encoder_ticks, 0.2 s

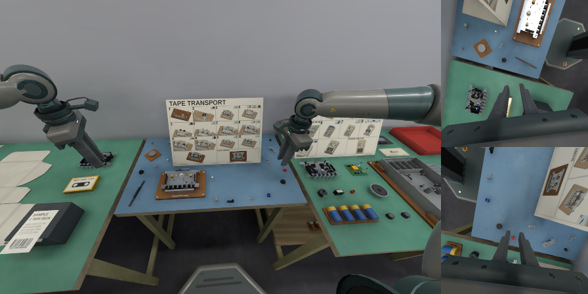R joints 107 55 -113 119 -86 77 -34, 524 -297 83, 0 1 -100, 100 9 0, 24. L joints 127 65 -123 118 -76 84 -19, 497 391 170, 0 0 -100, -92 -40 0, 29. Torso joints 631. Base. Camera 136 -6 559, 71 -5 -70, -7 -100 0
3268,2671,760,3398,1074,2925,1660,24,3497,2792,646,3389,1180,3009,1830,29,631,0,0,2048

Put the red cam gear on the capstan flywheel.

3247,2703,748,3384,1047,2918,1592,24,3497,2791,646,3388,1179,3009,1830,29,631,0,0,2048
